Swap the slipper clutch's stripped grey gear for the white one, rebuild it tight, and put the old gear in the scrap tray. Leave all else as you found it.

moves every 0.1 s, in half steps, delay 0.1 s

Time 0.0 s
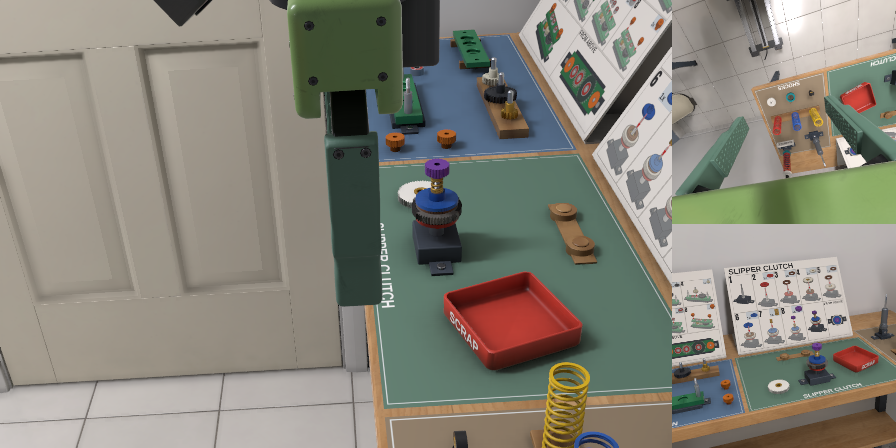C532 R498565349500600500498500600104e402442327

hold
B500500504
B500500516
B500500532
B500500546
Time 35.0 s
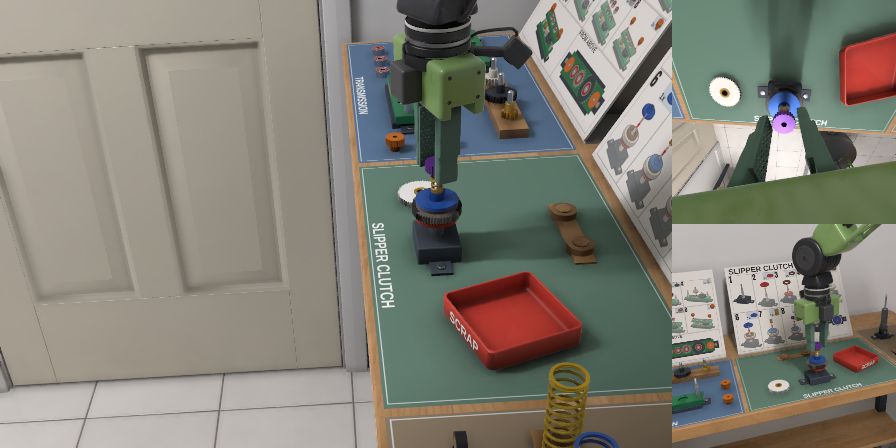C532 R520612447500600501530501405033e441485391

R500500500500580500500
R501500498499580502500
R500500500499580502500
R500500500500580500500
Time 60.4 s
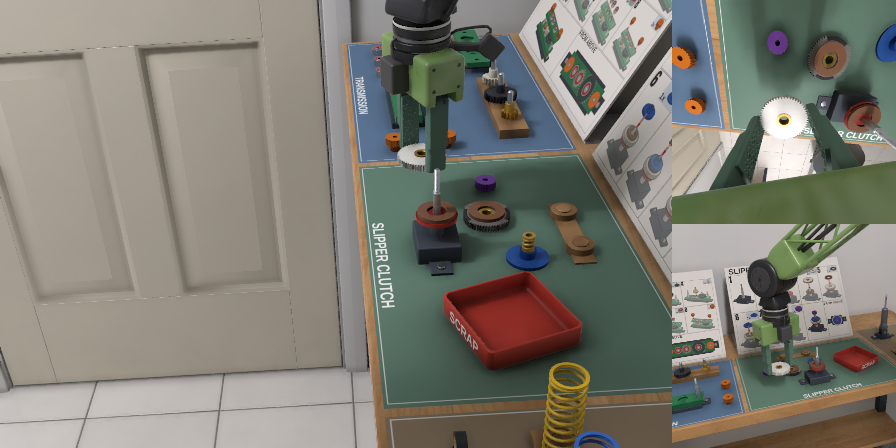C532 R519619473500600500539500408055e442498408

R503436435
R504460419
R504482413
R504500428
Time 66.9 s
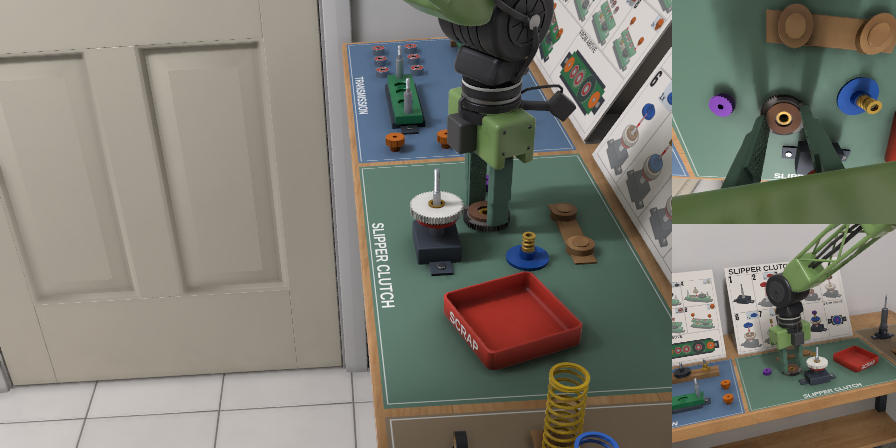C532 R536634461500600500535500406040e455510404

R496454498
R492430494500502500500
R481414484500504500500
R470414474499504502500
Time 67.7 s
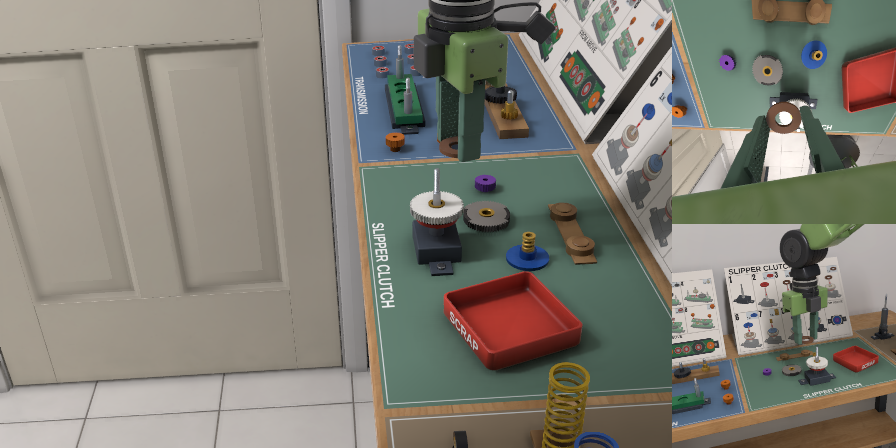C532 R523607450500600500531500405040e441486392

R475512479
R489512490
hold
R498502499
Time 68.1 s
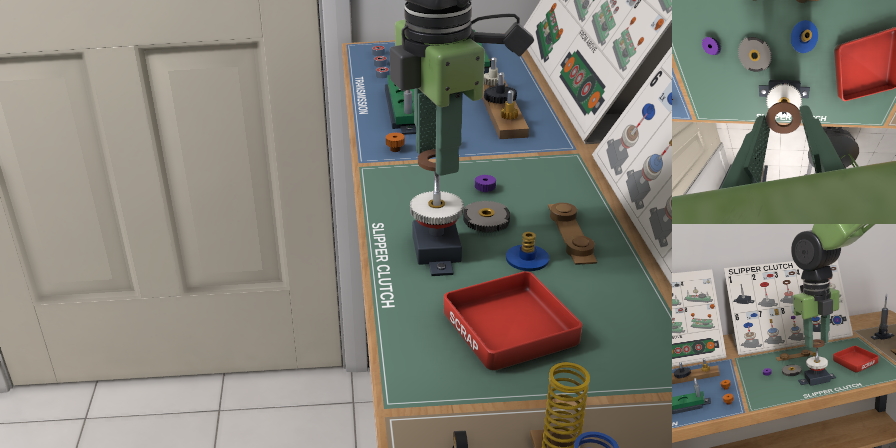C532 R520609447500600500531500405040e440484391

hold
hold
R500518500
R500538500
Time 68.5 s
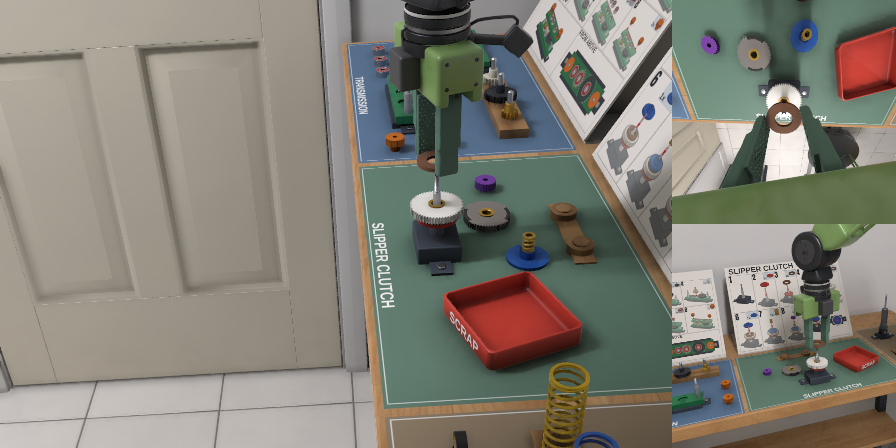C532 R520610447500600500531500405040e440484391

R502548501
R500544500
R500536500
R500524500
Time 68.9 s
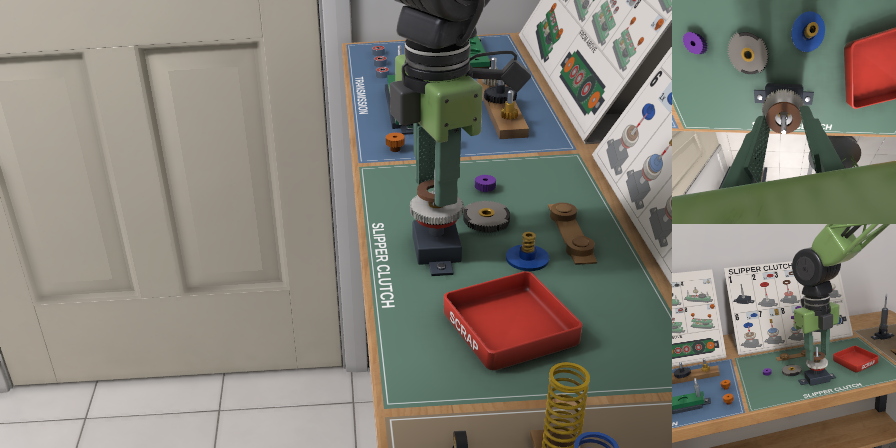C532 R520619447500600500531500405040e443488393

R500514500
R500510500
hold
hold
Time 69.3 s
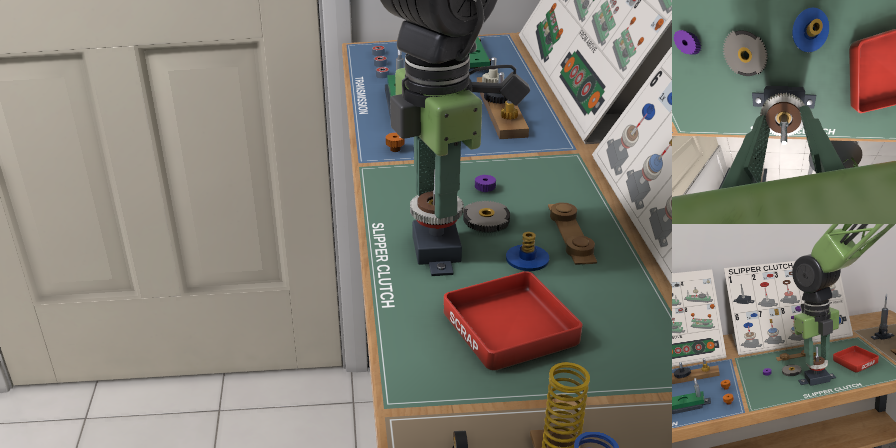C532 R520622447500600500531500405040e444489394

R500502500500500500510
R500502500500500500508
hold
hold
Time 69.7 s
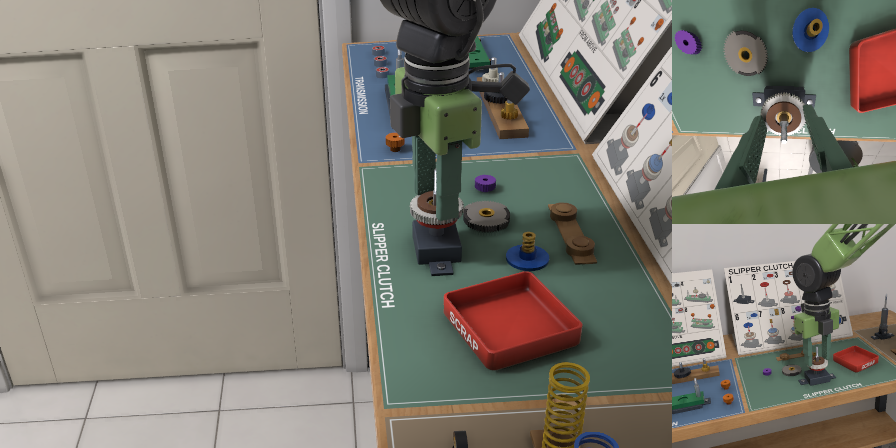C532 R520622447500600500531500405048e444489394

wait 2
R500484500
R500464500
R498442499
R503434499500500500487
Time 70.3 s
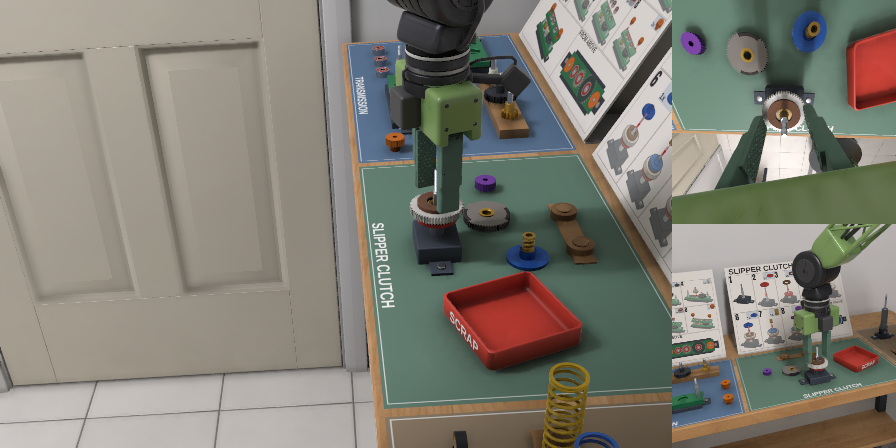C532 R520618447500600500531500405048e443488393

R516444494
R534468490
R554504484
R570536480
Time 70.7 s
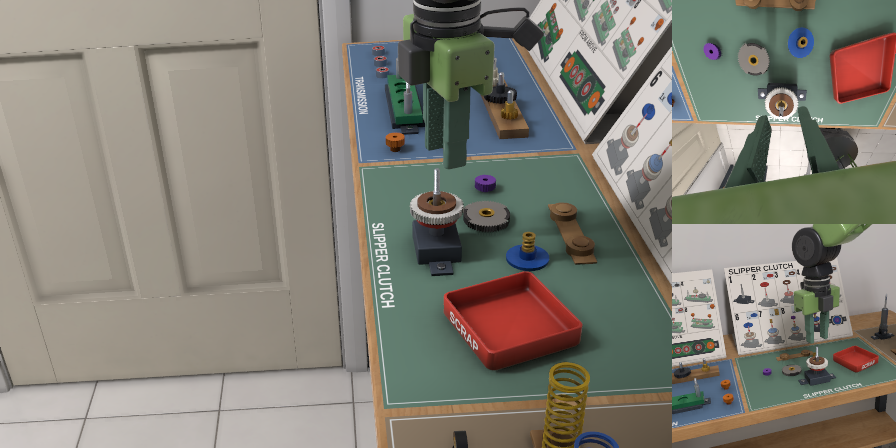C532 R523607445500600500531500405035e441484390

R575560479
R567566481
R549558486
R534548490
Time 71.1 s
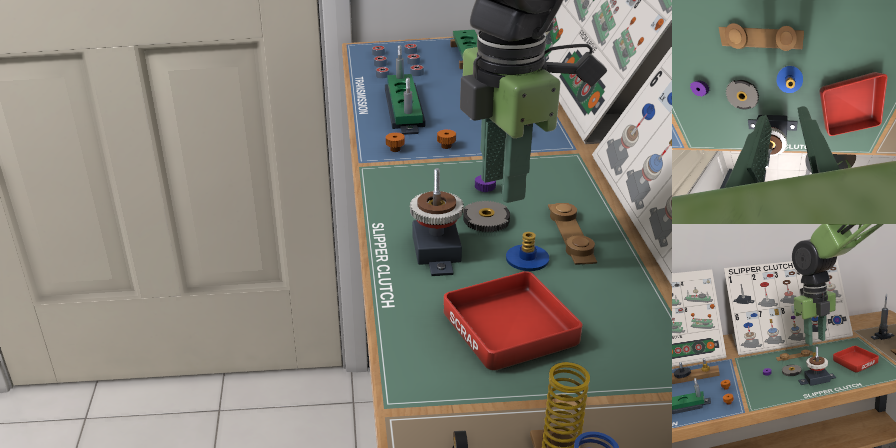C532 R540619441500600500531500405035e455499390

R521532494
R511524496
R505516498
R503512499
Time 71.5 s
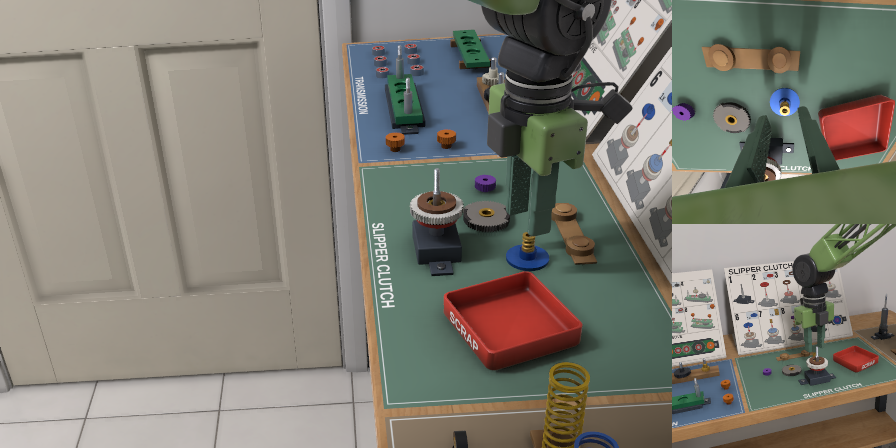C532 R544625440500600500531500405035e458502390

R501508498
R500504500
hold
hold
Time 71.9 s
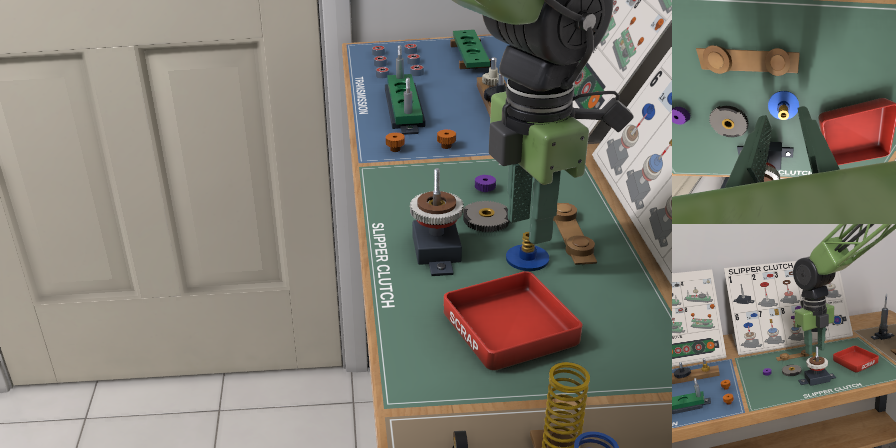C532 R544627440500600500531500405035e459503390

hold
R500518500
R500538500
R502540501
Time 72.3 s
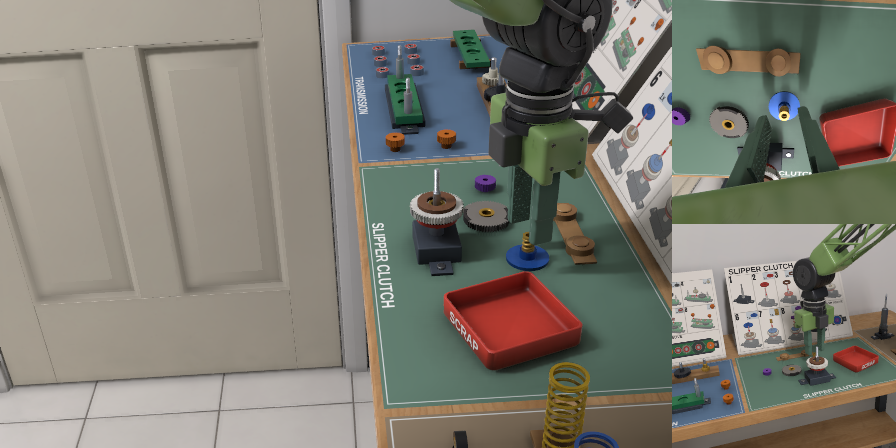C532 R544630440500600500531500405035e460505391

R500526500
R500516500500502500500
R500512500
hold
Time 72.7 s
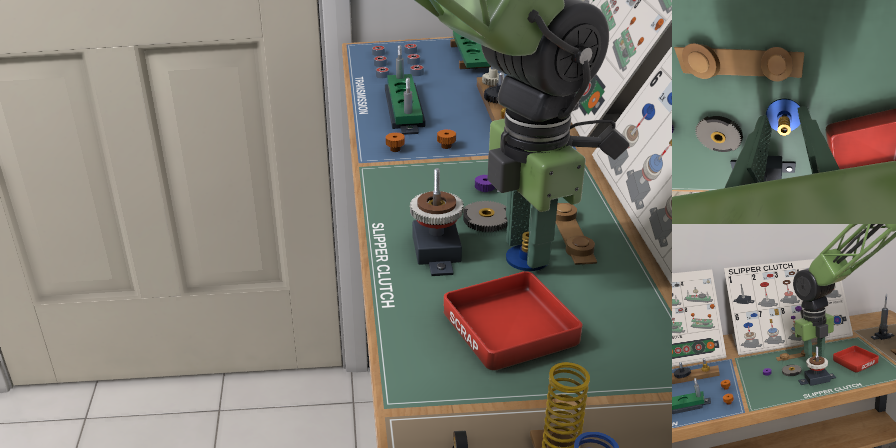C532 R544635440500600500531500405035e461507392

hold
hold
R500502500500500500490
R500502500500500500490
R500502500500500500490
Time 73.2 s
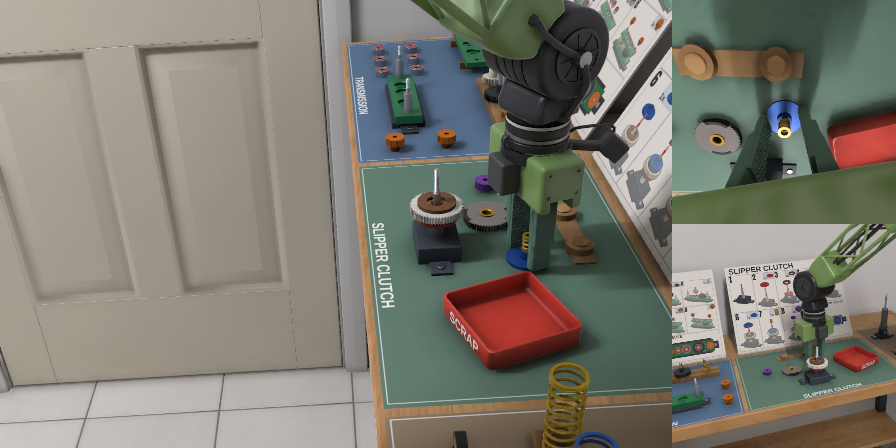C532 R544636440500600500530500405035e461508392

R500500500500500500481
hold
hold
hold
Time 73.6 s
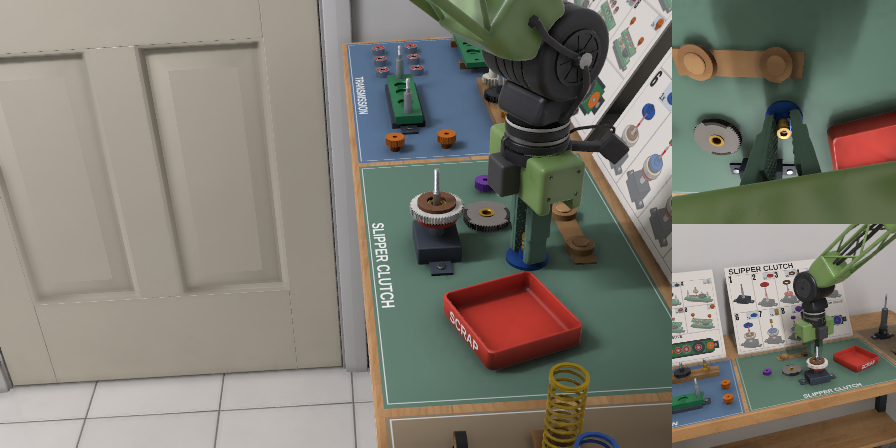C532 R544636440500600500530500405017e461508392

hold
hold
hold
R500486500
R499468502
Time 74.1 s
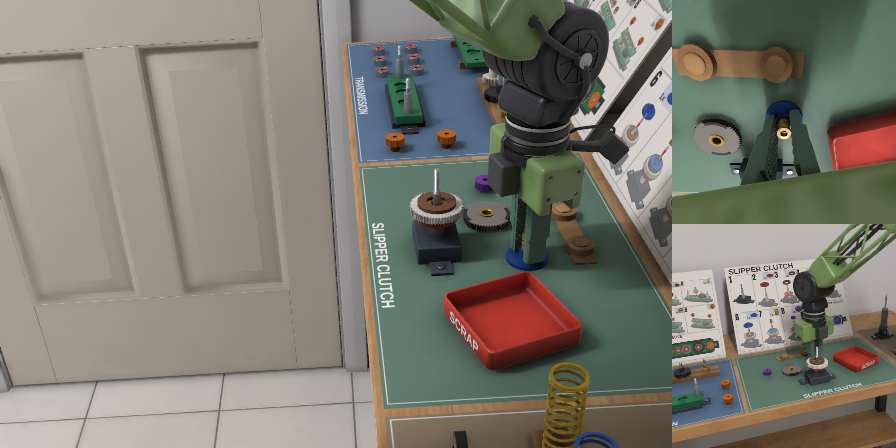C532 R544636440500600500530500405016e461508392

R495440502
R489418504
R474404507
R456410512
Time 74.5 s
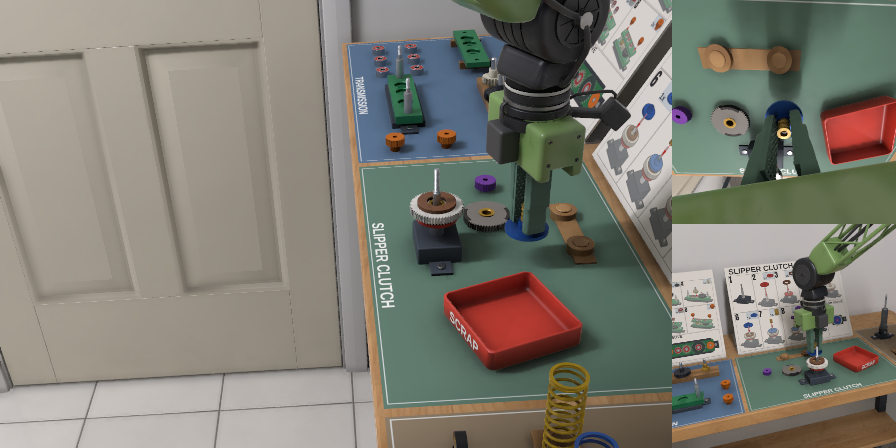C532 R543624440500600500530500405016e457501390

R435426520
R422446524
R422474522
R436498518
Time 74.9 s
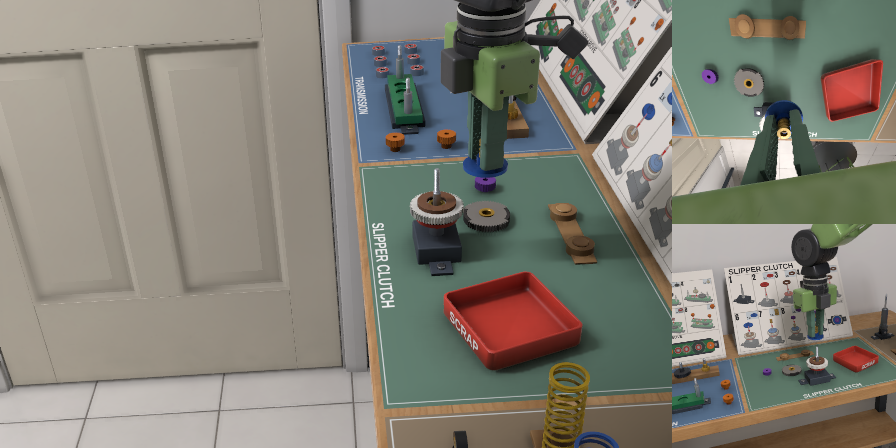C532 R530608444500600500530500405016e445488389

R459510511
R479512506
hold
hold
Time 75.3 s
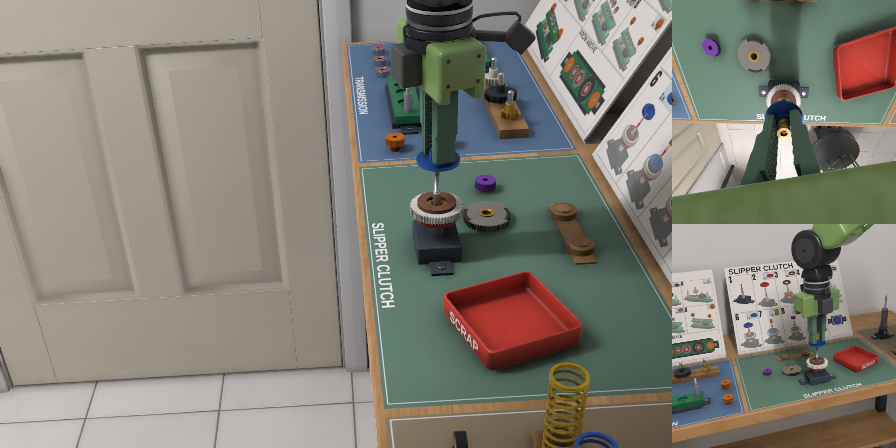C532 R520609447500600500530500405016e440484391

R500500500
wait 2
R502502501
R502510501
R502530501
R500548500
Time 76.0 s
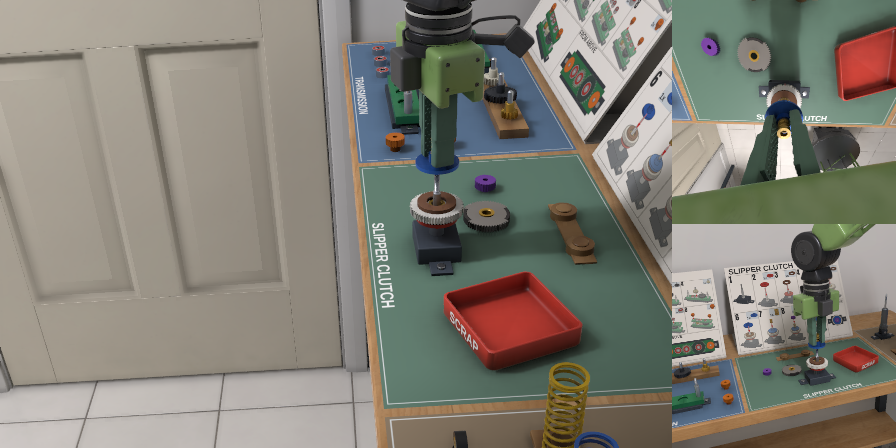C532 R520610447500600500530500405016e440484391

R500548500
R500536500
R500520500
R500512500
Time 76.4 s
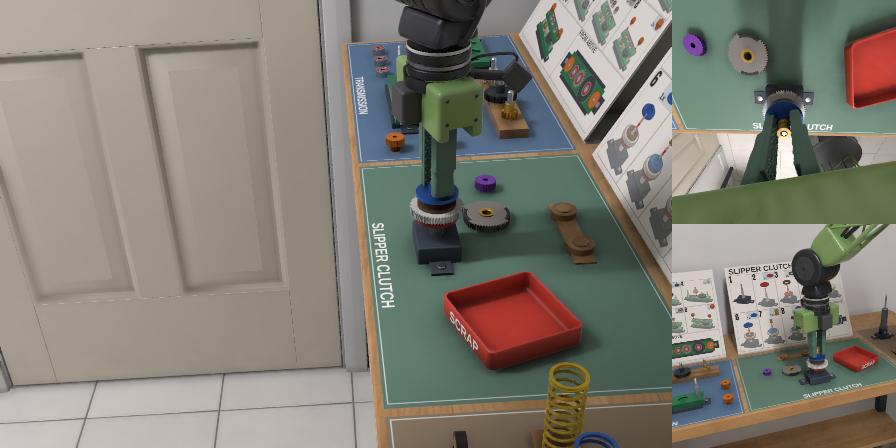C532 R520619447500600500530500405016e443488393

R500506500
hold
hold
R500502500500498500510
R500502500500498500507
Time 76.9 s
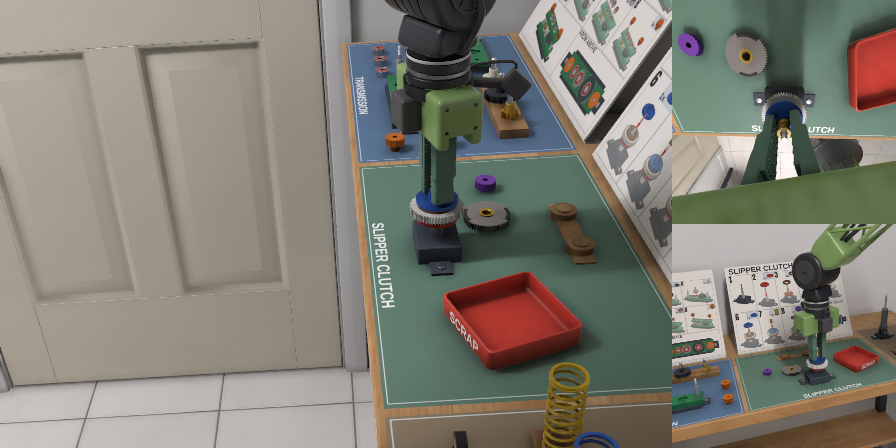C532 R520621447500600500530500405016e444489393

hold
hold
hold
hold
R500492500500506500496
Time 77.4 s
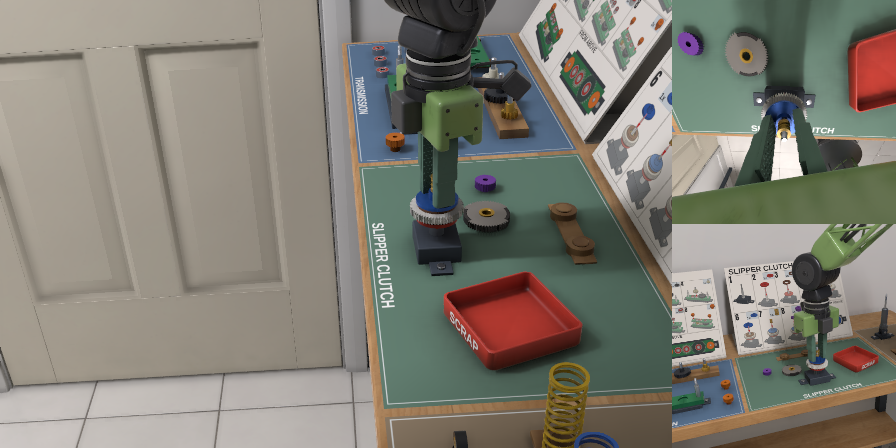C532 R520621447500600500531500405023e444489393

R500486500500510500500
R500486500500510500500
R500490500500510500500
hold
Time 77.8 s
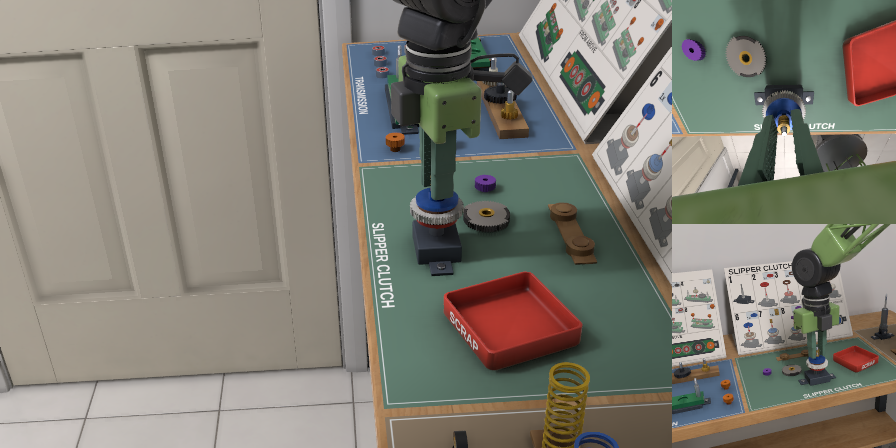C532 R520618447500600500524500403019e443488393

hold
hold
R500500500500500500493
hold
hold
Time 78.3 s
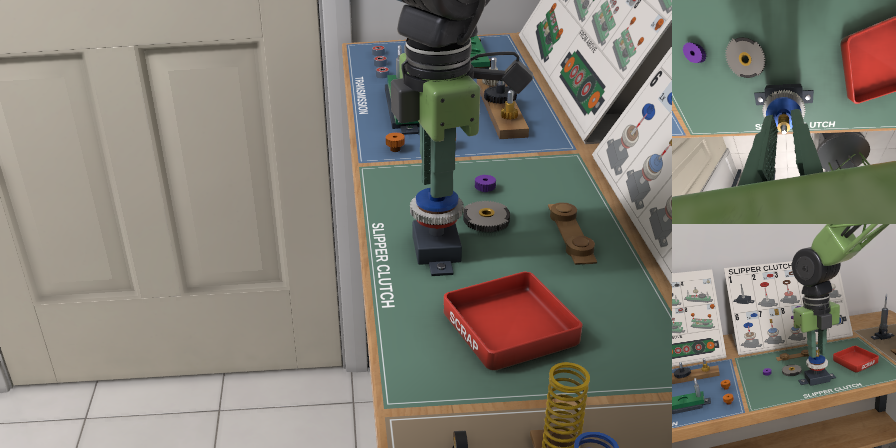C532 R520618447500600500523500403019e443488393

hold
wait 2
R500500500500500500505
hold
hold
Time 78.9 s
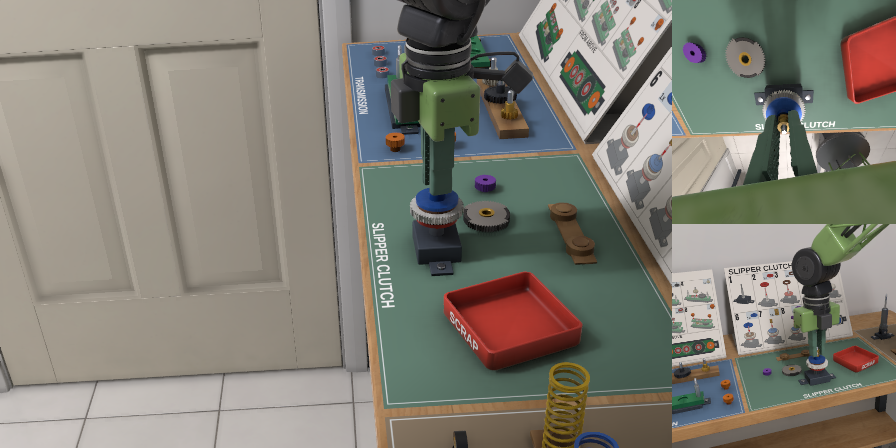C532 R520618447500600500523500403014e443488393

hold
R500500500500518500500
R500500500500550500500
R500500500500572500500
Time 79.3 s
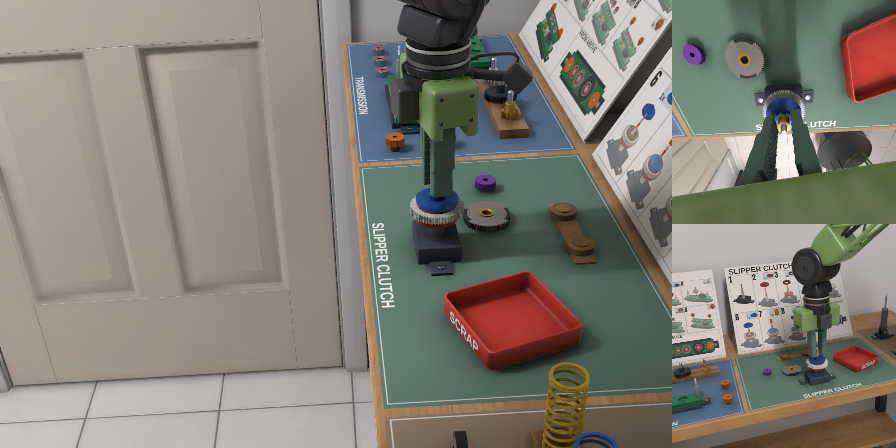C532 R520618447500600500513500401018e443488393

R500500500500580500500
R500500500500580500500
R500500500500580500500
R500500500500580500500
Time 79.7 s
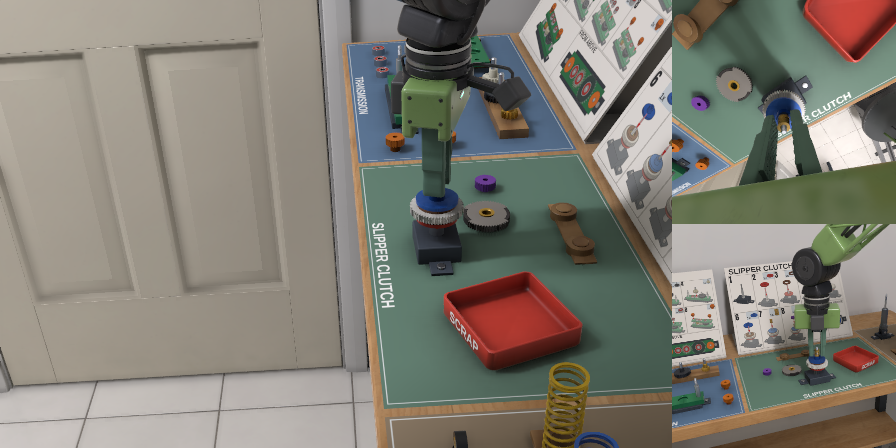C532 R520618447500600500462500408018e443488393

R500500500500580500500
R500500500500578500500
R500500500500578500500
R500500500500572500500
